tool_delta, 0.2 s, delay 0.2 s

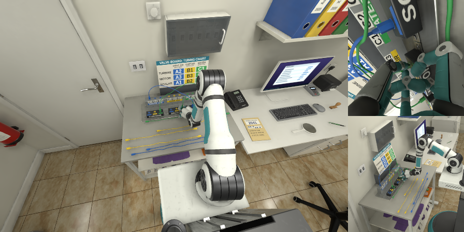R 78 836 703, -26 43 87, -91 20 -37, 15, tips 0 -6 145, 26 -8 108, 16 21 108, -9 10 145, 20 7 93. Base. Camera 1732, 0 81 59, 100 0 0

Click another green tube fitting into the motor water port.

R505503502504502502496t500515488i500500500m500500500r511487490l500500501 B500500500
